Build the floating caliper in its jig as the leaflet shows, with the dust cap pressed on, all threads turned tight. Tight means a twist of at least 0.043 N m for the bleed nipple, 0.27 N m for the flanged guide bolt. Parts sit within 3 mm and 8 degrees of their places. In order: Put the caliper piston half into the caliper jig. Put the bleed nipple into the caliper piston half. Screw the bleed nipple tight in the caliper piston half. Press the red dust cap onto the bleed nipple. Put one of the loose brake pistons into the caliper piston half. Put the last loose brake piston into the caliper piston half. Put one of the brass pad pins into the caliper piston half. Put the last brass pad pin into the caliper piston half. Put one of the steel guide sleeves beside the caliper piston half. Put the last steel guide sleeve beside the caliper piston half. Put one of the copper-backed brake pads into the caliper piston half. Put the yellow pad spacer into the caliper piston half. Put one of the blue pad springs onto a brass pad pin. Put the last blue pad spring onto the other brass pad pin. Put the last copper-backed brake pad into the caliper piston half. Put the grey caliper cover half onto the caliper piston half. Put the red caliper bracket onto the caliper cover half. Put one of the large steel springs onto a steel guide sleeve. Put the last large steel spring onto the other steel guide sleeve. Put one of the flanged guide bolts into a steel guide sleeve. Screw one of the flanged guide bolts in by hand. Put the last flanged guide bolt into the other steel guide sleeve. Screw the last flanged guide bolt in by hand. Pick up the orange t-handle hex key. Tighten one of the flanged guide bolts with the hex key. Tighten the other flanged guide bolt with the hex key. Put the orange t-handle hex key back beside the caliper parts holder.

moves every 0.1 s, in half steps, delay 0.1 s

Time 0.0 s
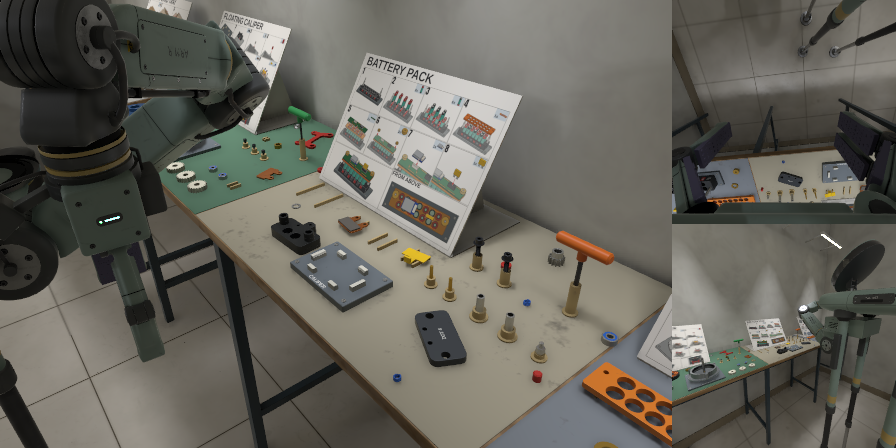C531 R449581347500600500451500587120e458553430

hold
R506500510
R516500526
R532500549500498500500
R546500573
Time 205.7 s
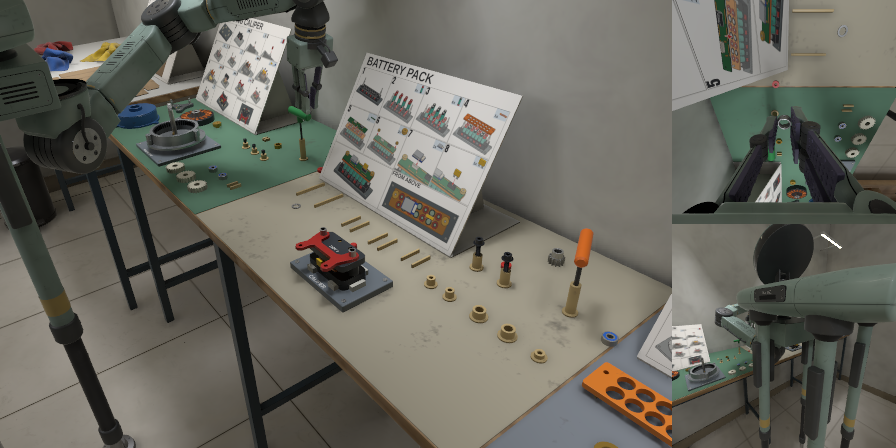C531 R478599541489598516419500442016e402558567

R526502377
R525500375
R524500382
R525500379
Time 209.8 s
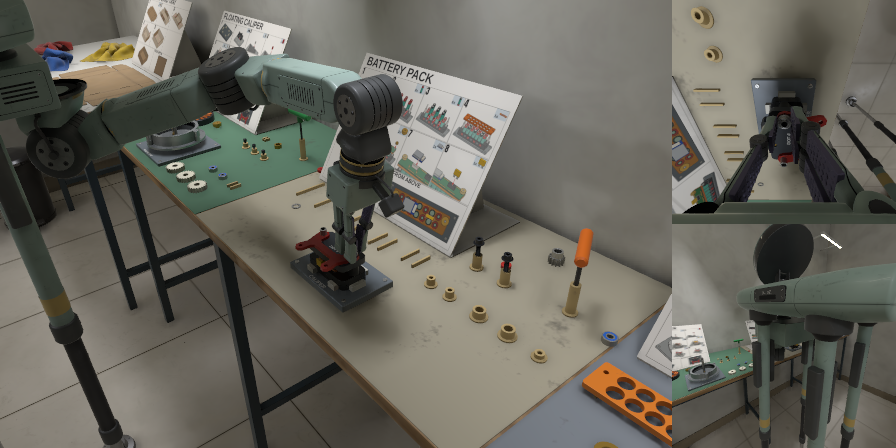C531 R499621432489598515419500441017e448570491

hold
hold
hold
R500484500495500496500
R502464499489500493500
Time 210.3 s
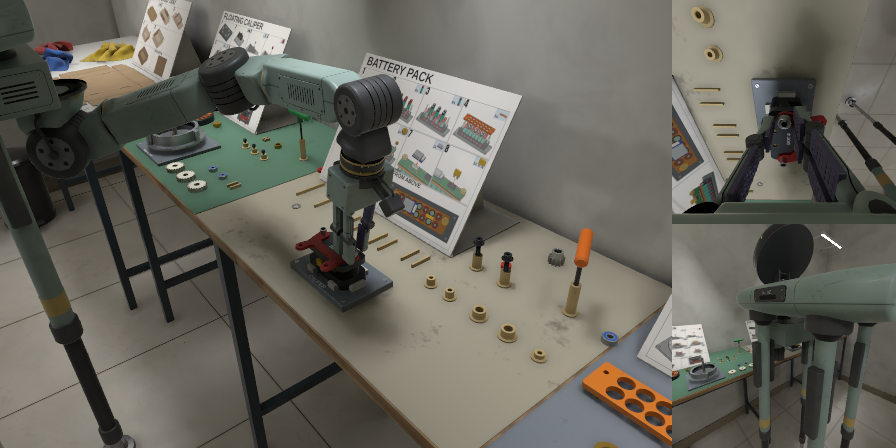C531 R499621432489598515419500441024e448570491

R502448499484500489500
R501442497483502487500
R502450499484500489500
R500468500489500493500
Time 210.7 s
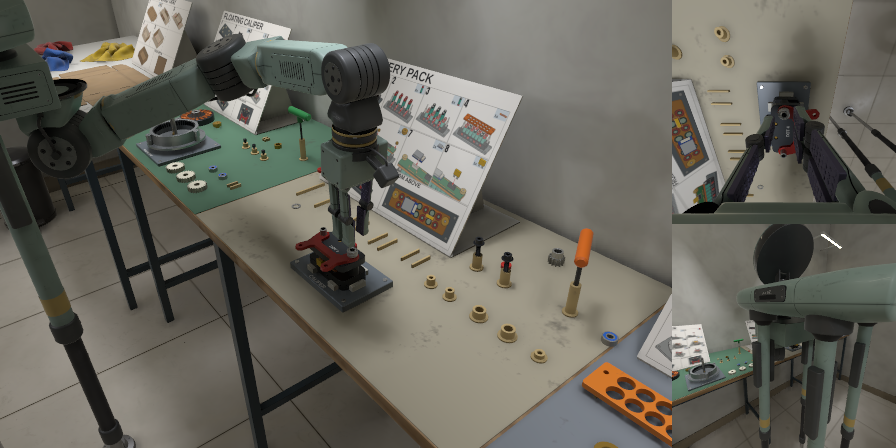C531 R499611432497600505419500441024e446565498

R500486500
hold
hold
hold
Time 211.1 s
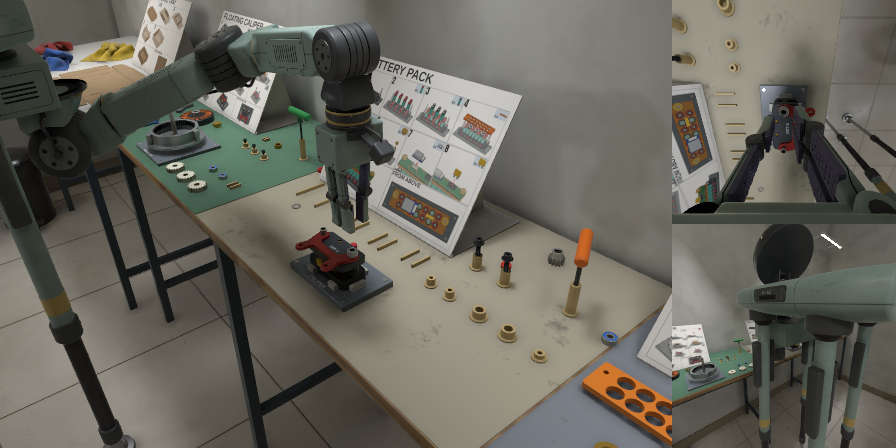C531 R499607431500600500419500441024e445563502

hold
B500499500
B500496500
B500492500
B500489500
B500486500
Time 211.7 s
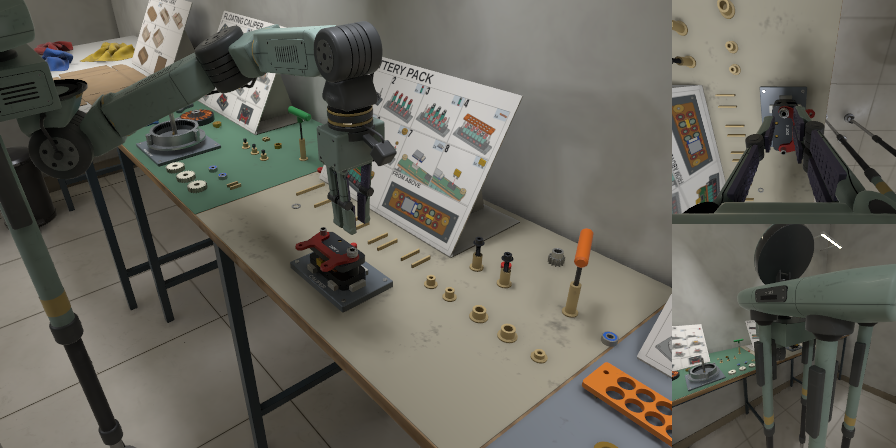C531 R500607430500600500419500441024e446563500

B500483500
B500480500
B500477500
B501475500
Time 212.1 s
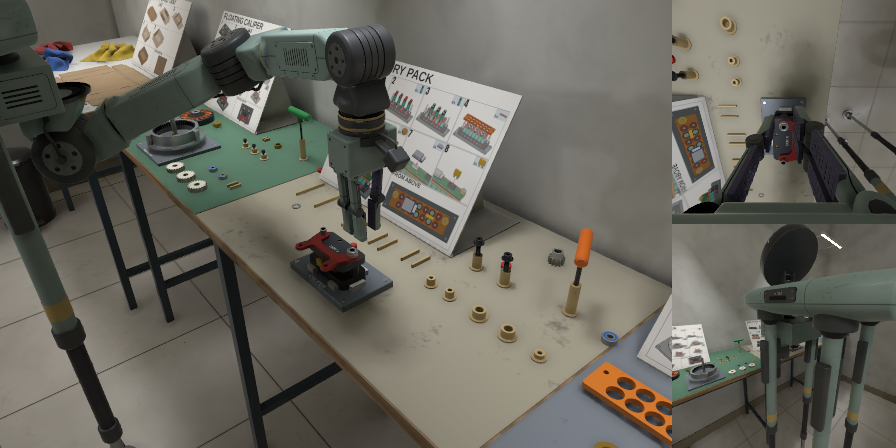C531 R504607424500600500419500441024e450563495

B501472501
B500470501
B500468500
B500465500
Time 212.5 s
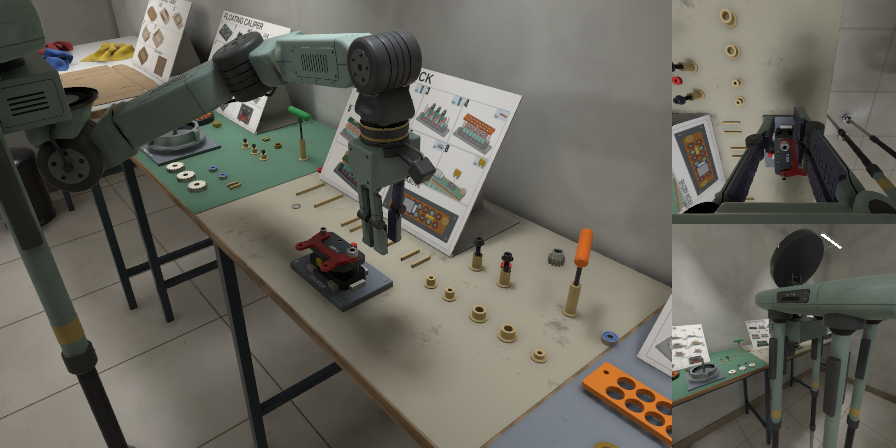C531 R512607415500600500419500441024e457563485

B500463500
B500461500
B501459500
B501458501
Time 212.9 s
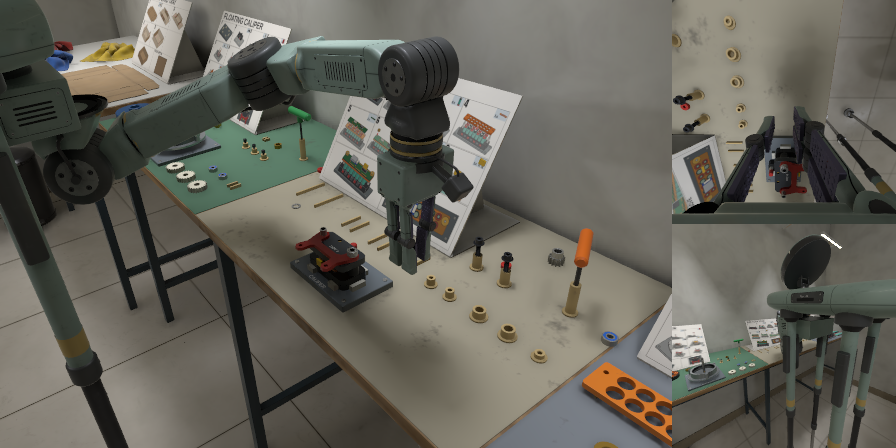C531 R521607403500600500419500441024e467563473

B501457501
B500457500
B500456500
B500455500
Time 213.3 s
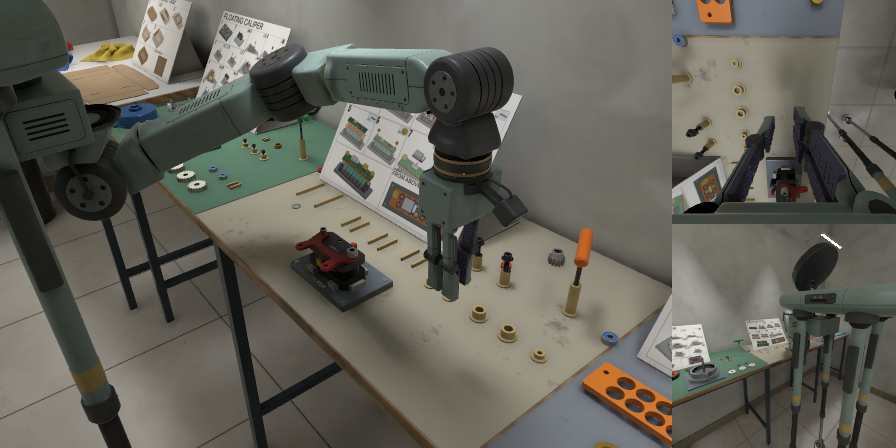C531 R532607388500600500419500441024e478563458

B501454500
B501454500
B500454501
B500454501
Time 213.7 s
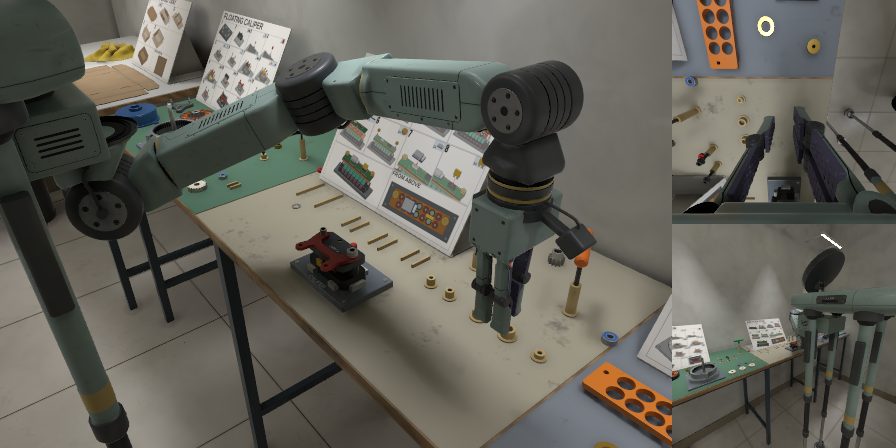C531 R544607372500600500419500441024e489563442

B500454500
B501456500
B501457500
B500458501
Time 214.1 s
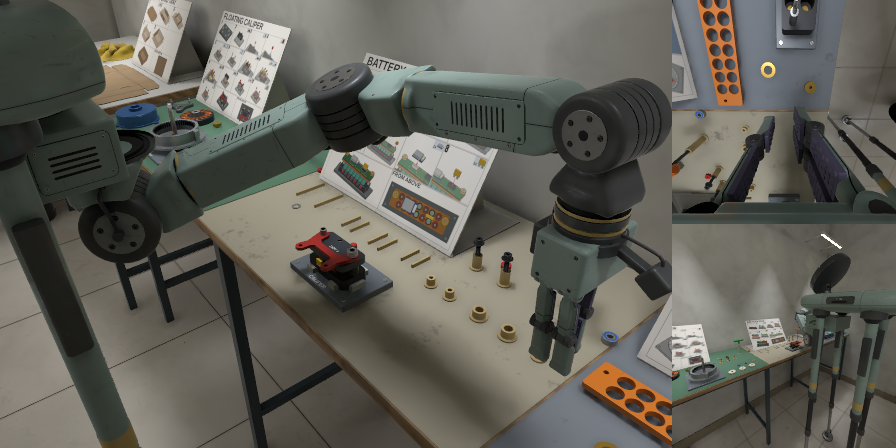C531 R555607357500600500419500441024e501563427

B500459500
B500460500
B501463500
B501465501
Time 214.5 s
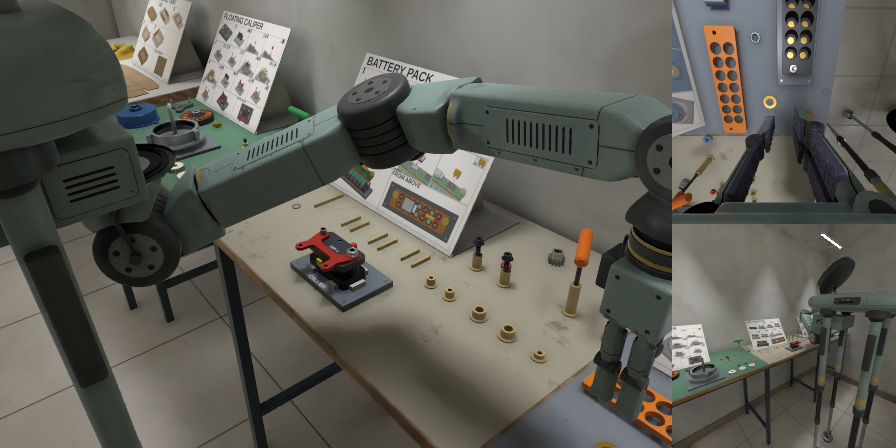C531 R566607342500600500419500441024e512563412

B500467501
B500469500
B500471500
B500474500
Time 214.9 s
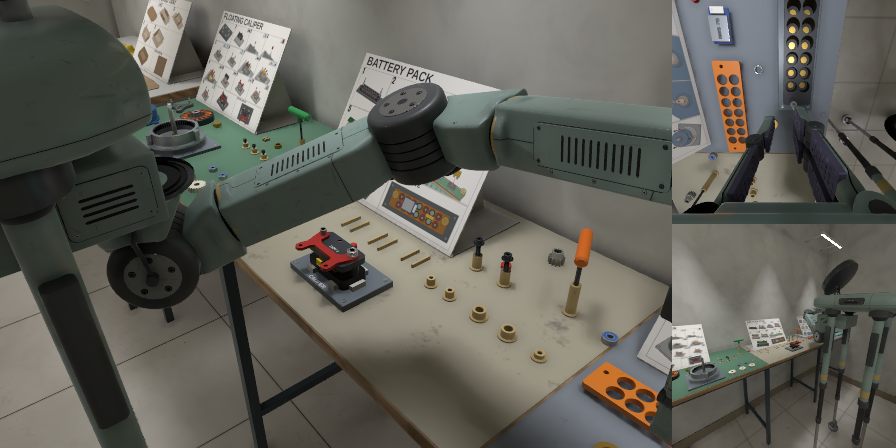C531 R575607331500600500419500441024e520563401

B500477500
B500480500
B500482500
B500485500
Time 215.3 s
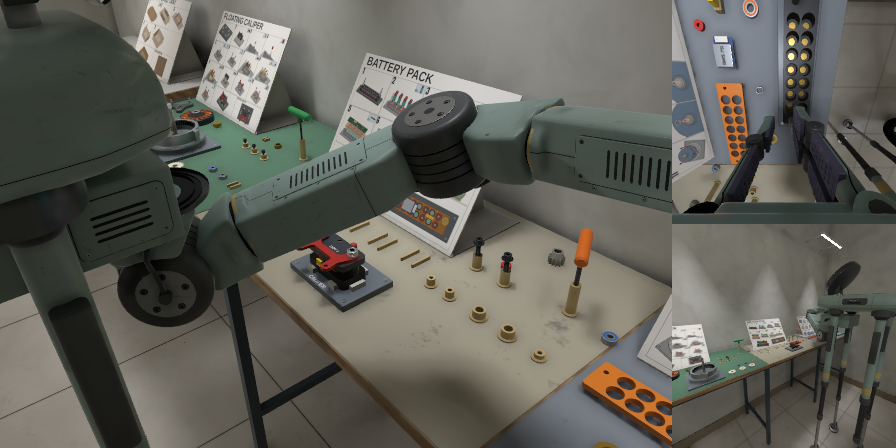C531 R581607323500600500419500441024e526563393

B500488500
B500491500
B501495500
hold
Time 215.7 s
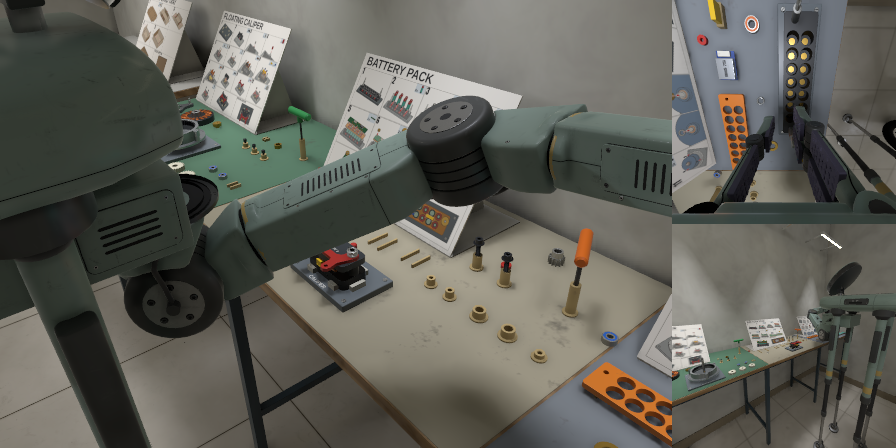C531 R584607319500600500419500441024e529563388

hold
hold
hold
hold
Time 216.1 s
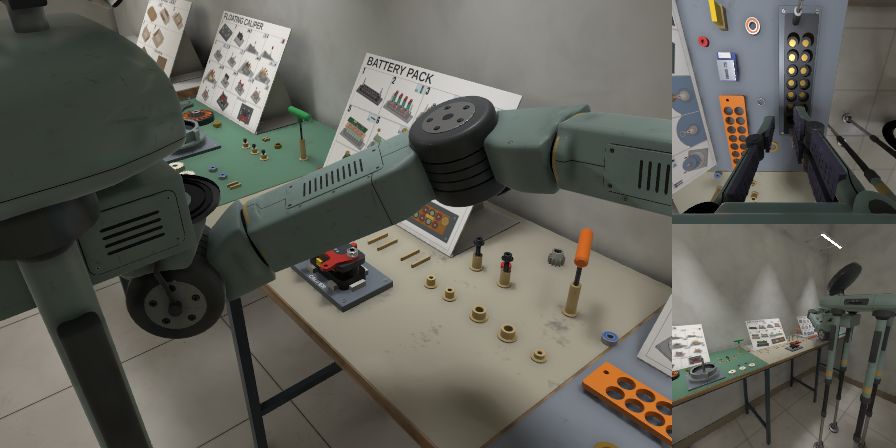C531 R584607318500600500419500441024e530563388

hold
R507516508500482500508
R515536514500462500500
R526562524500436500500
R533580531500418500500
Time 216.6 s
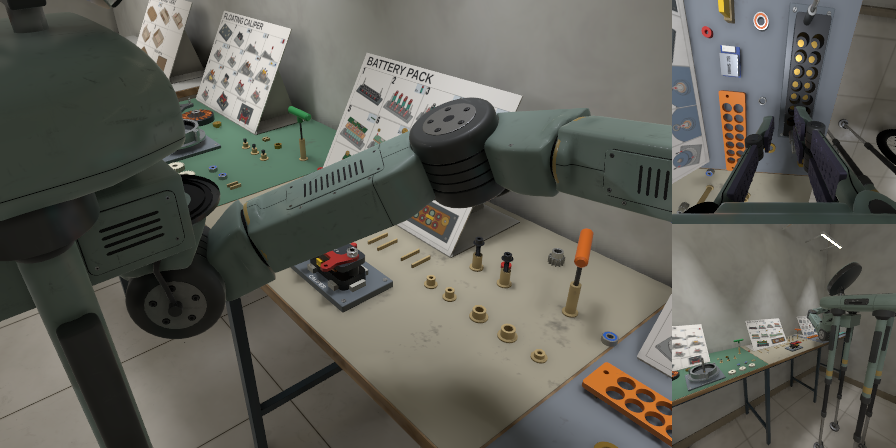C531 R586610320500600500428500431027e530564389

R534580533500416500500
R527566526500428500500
R520550521500446500500
R513532513499466498500
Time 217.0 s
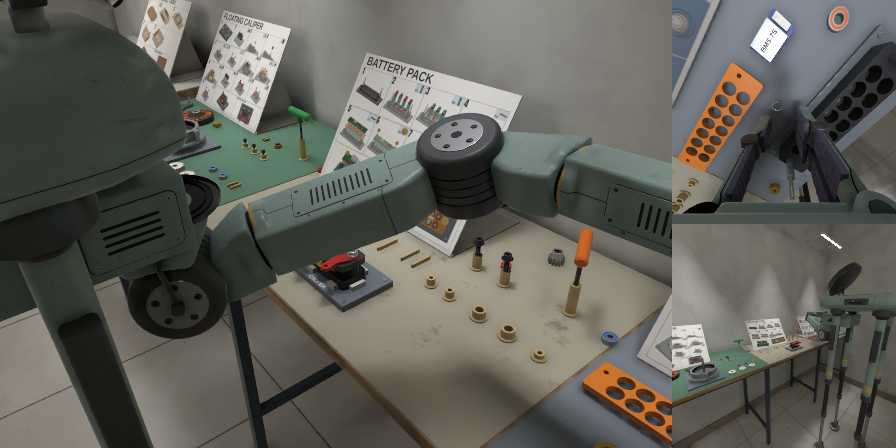C531 R592626326499600500478500403032e532570393

R507516508499482498500
hold
hold
hold
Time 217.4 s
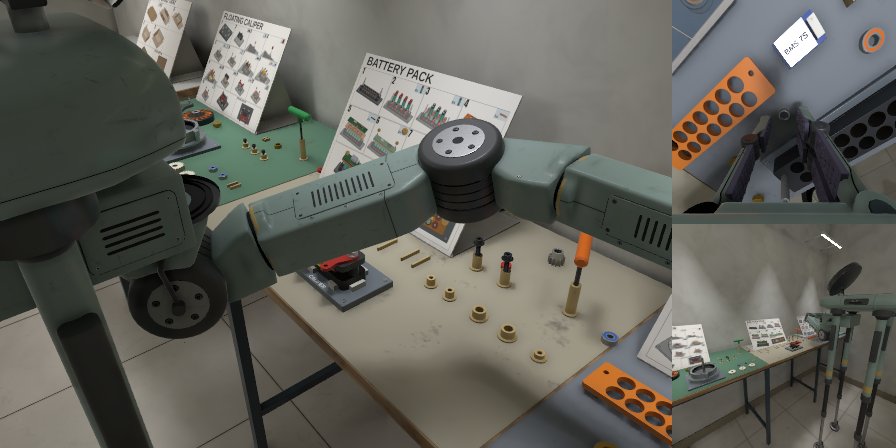C531 R594631328500600499494499400032e532572394

R500516500502502499500
R497530499
R497534499
R500526500
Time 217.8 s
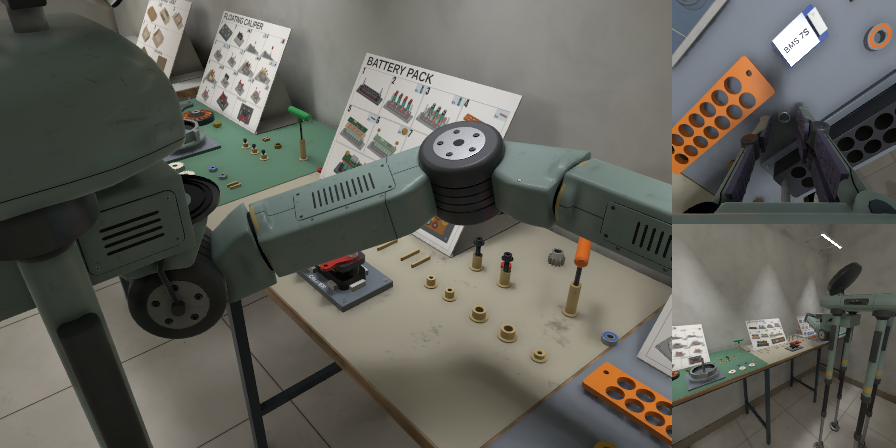C531 R594634328500600500493500400032e533573394

R500516500
hold
hold
R500500500500500500480
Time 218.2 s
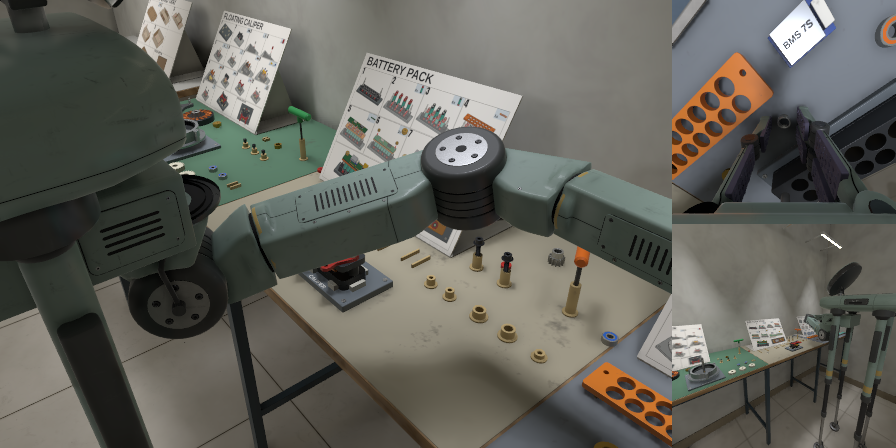C531 R594638328500600500493500400032e533575395

hold
hold
hold
hold
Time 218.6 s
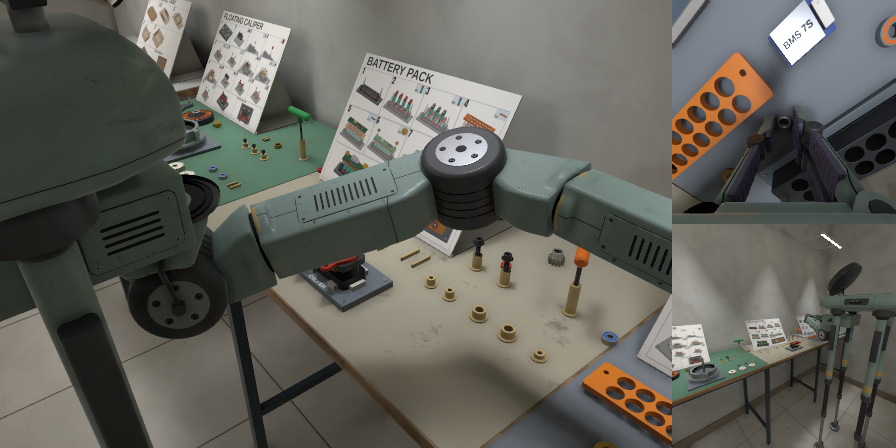C531 R594638328500600500493500400018e533575395

hold
hold
R500500500500500500493
hold
hold
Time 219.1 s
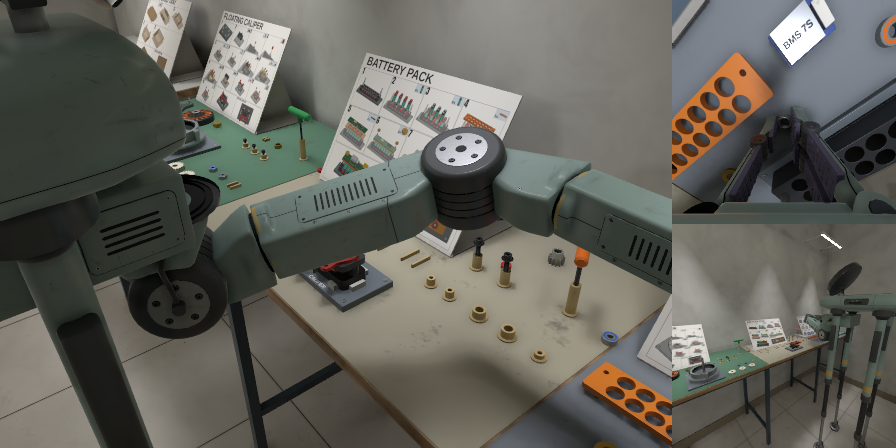C531 R594638328500600500493500400016e533575395

hold
R500500500500500500504
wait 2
R500478500
R499454503
R492424510
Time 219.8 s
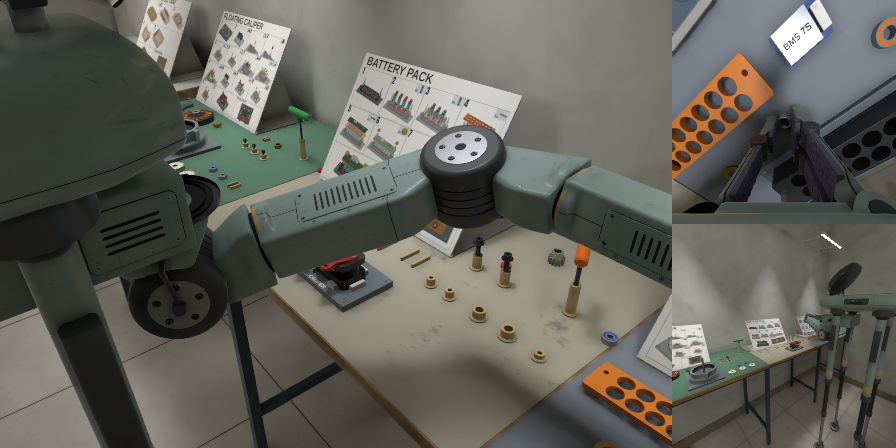C531 R594634328500600500493500400016e533574395

R484404519
R466398537
R452408555
R435430574e463474590
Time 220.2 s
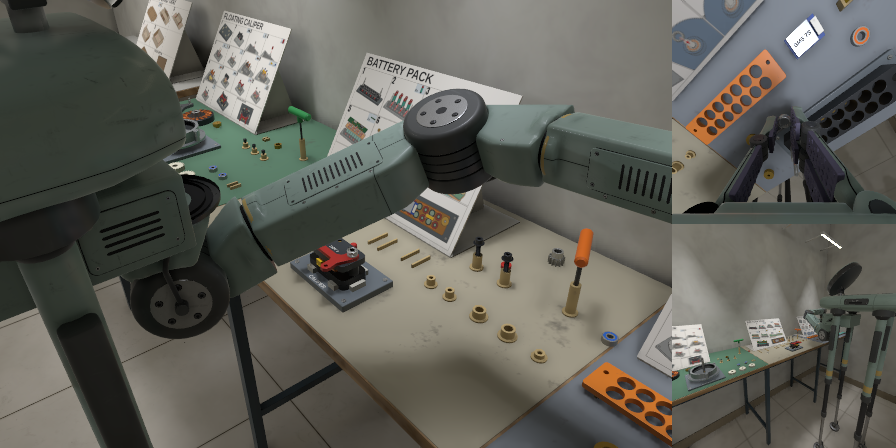C531 R589615333501600500493500400016e529564398

R424456586e459488602
R421478593500500504500e448488607
R417492595e438488603
R415500596e440516606
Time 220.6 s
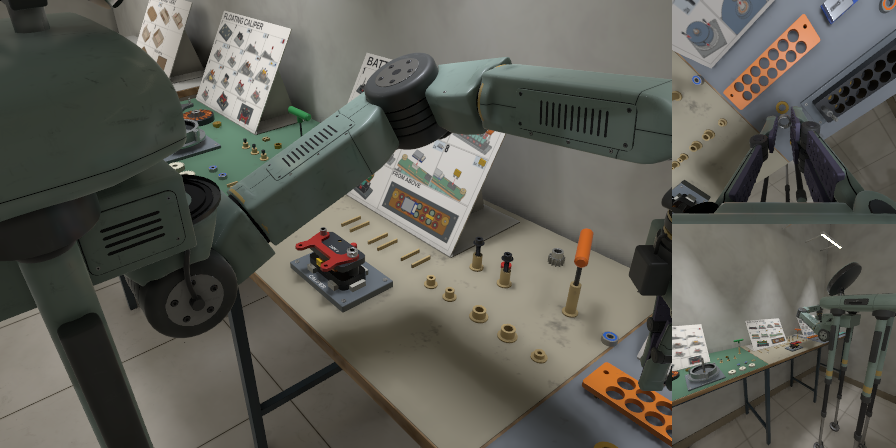C531 R573606352501600500493500400016e519559420

R414502597e438532606
R415502598e428526597
R415500596e416512586
R414500594
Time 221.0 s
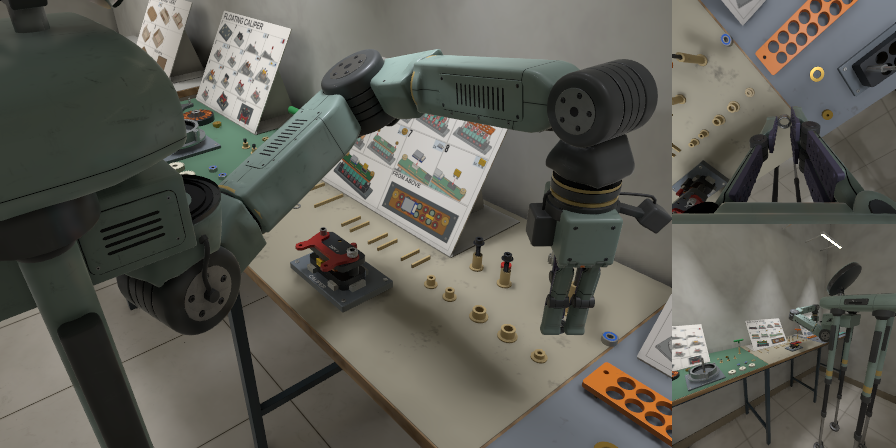C531 R555606372501600500493500400016e505563442

R415500596e393504574
R417502595
R417502595
R415502596
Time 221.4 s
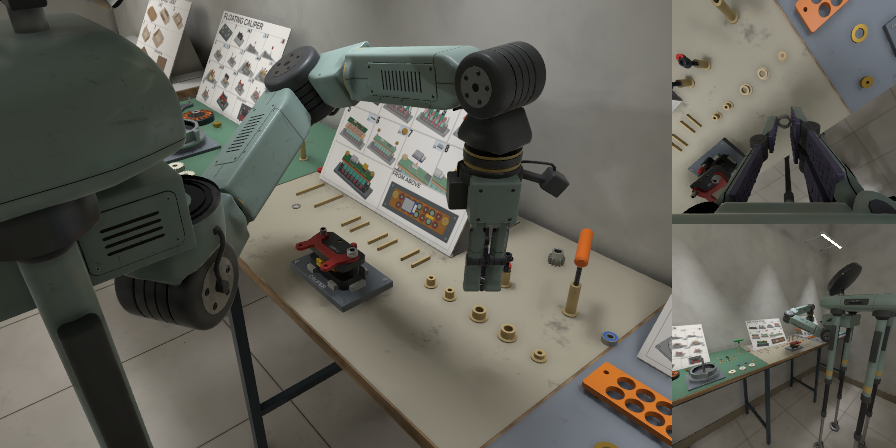C531 R537606393500600500493500400016e482564458

R415500596e365510540
R414500597e355504527
R413500595e354506514
R414502594e349502498
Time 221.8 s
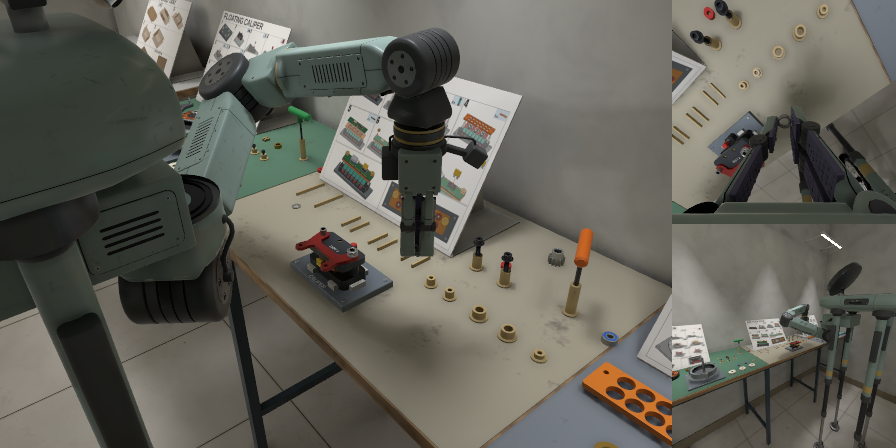C531 R519606413500600500493500400016e455568467

R414502597e346496481
R415500596e351492466
R417500595e364494456
R422500587e381494450
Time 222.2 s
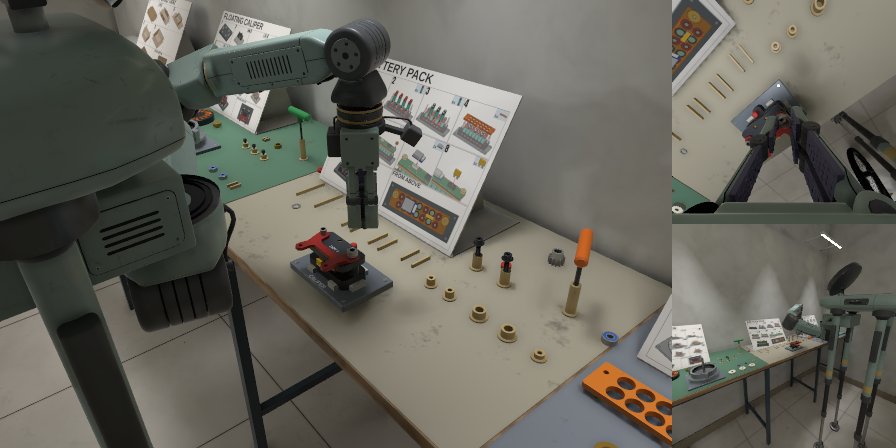C531 R501606433500600500493500400016e423568464

R433506575e408498455
R449524559e435514469
R466542540e453514477
R482546520e469498479
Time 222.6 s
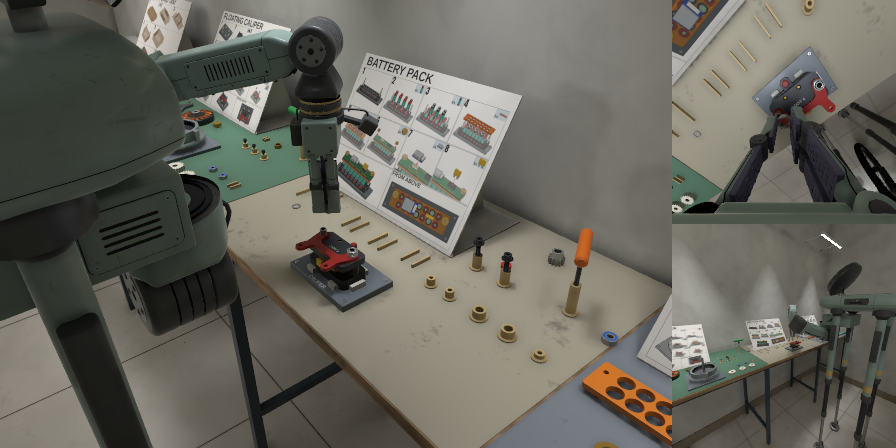C531 R488609448500600500493500400016e402569456

R494532506e486490488
R500518500e495498496
Re497502499
hold
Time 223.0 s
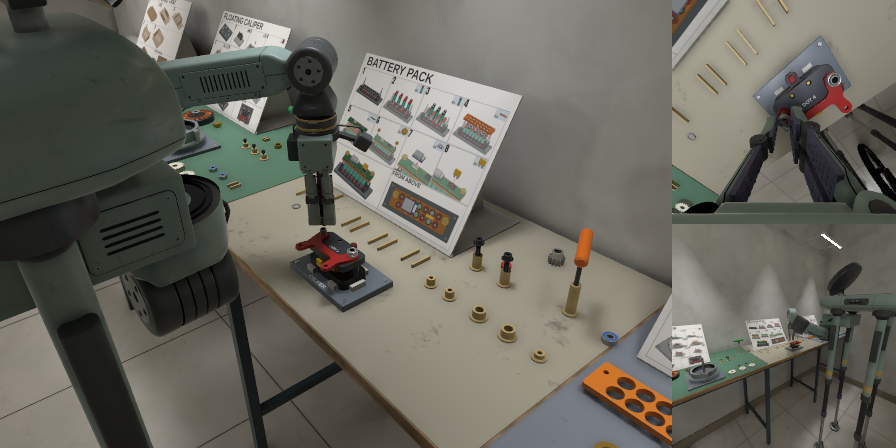C531 R487615450499600500493500400016e398568453

hold
hold
R500502500
R497504499
R497508499
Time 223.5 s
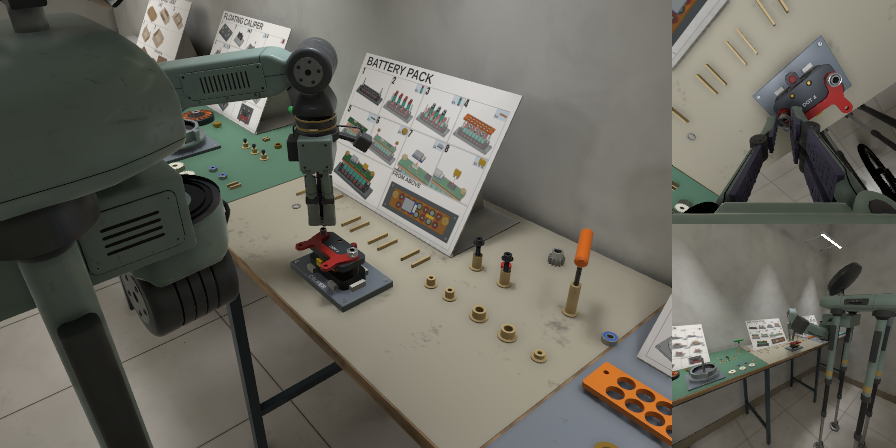C531 R487616450499600500493500400016e398569453

R500510500
R500510500
R500510500
R500510500
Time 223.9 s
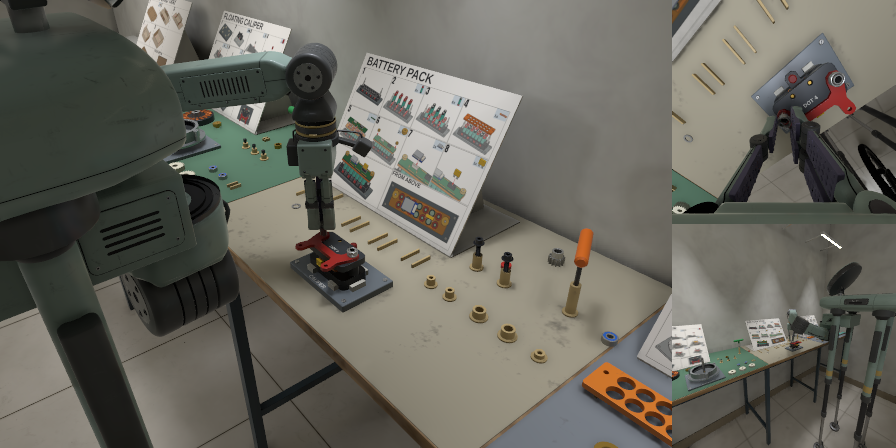C531 R486618450499600500493500400016e397570453

R500510500
R500510500
R500510500
hold
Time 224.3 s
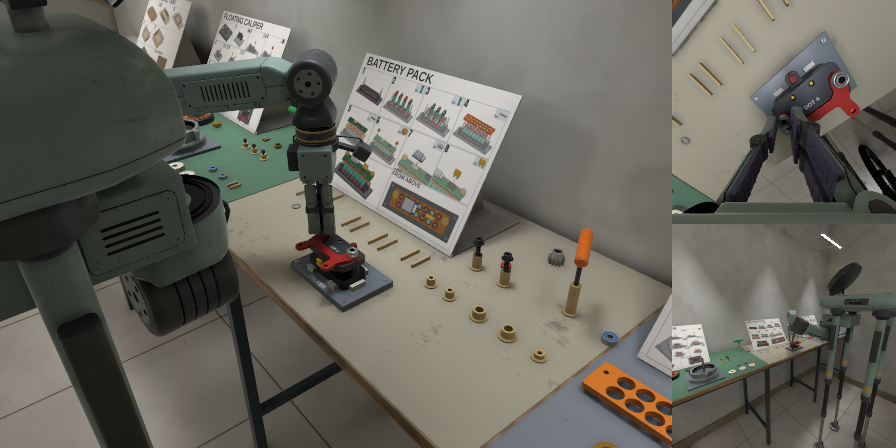C531 R486620450500600500493500400016e397571453

hold
hold
R500500500500502500510
R500500500500502500507
hold
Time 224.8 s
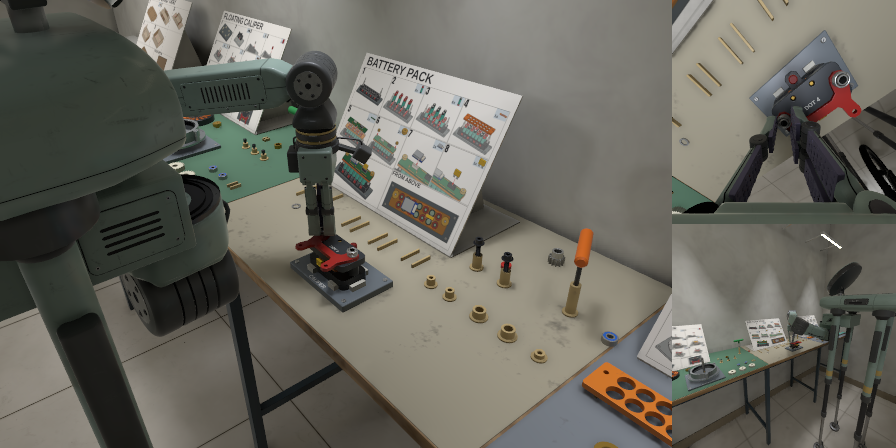C531 R486620450500600500493500400019e397571453

hold
hold
hold
R500482500
R504464500500496500500
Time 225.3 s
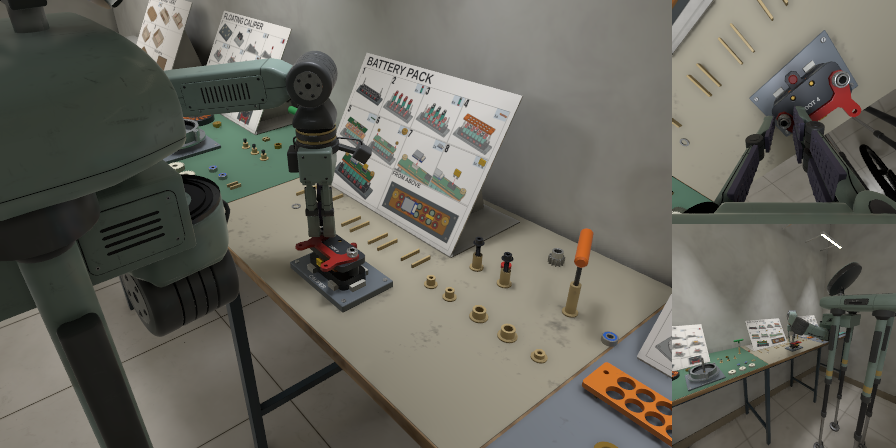C531 R486620450500600500492500400023e397571453

R521454499500484500503
R540454497500468500500
R567472495500450500500e563450515
R591490492500432500500e586470534
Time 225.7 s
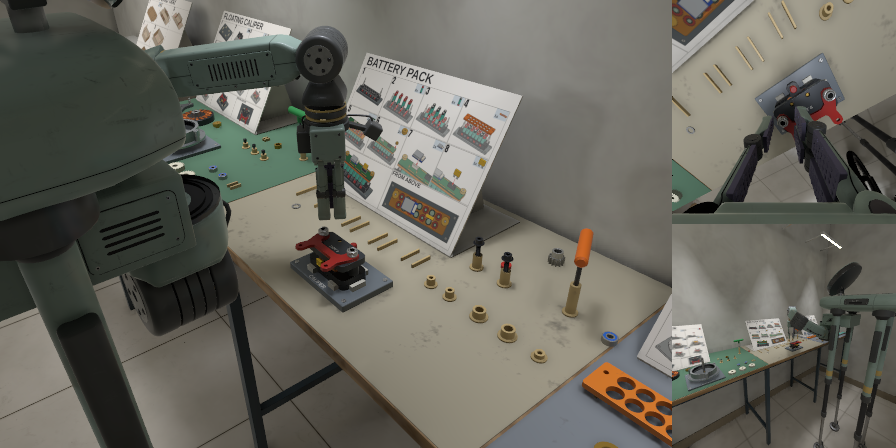C531 R492611449499600500509500400026e402564453

R605500492500420500500e607492545
R614500492502412499500e619504545
R616500491502410499500e623512540
R615502489501412497500e619506526
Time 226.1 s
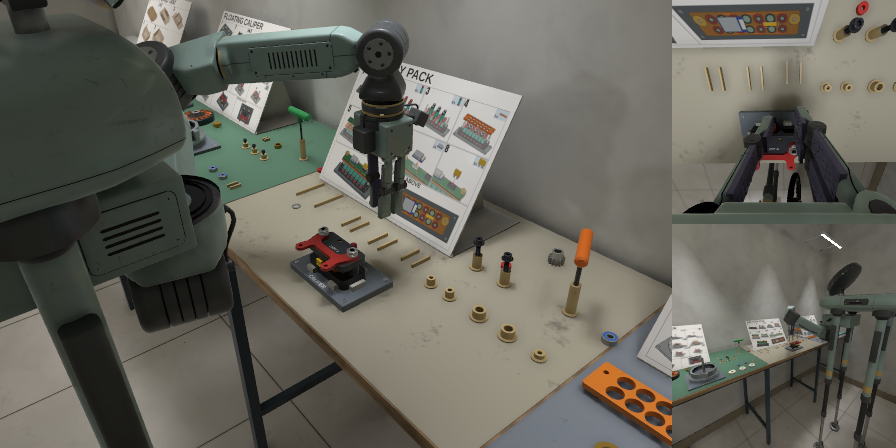C531 R515610447499600500564501423026e424560461

R616502491501412497500e617506516
R613502490502414499500e613500504
R604502491502420499500e603510501
R592508493501430497500e588510495
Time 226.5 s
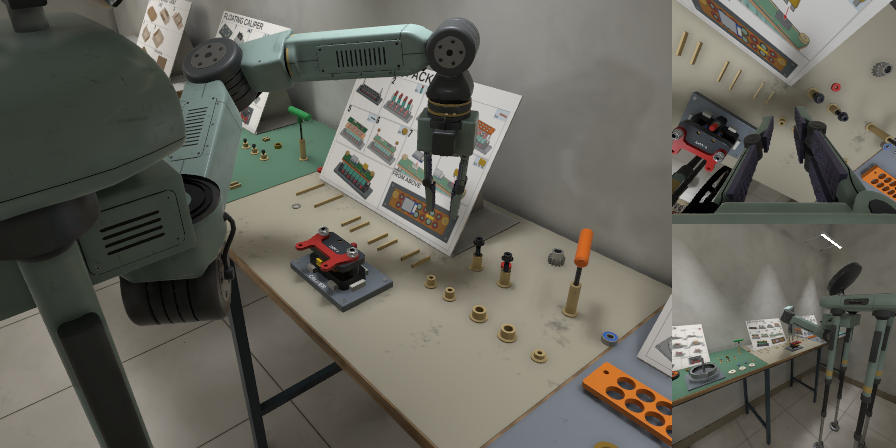C531 R539610445499600500597501476026e449561465

R565528496501450497500
R541544498502468499500
R519542500502484499500
R505532501
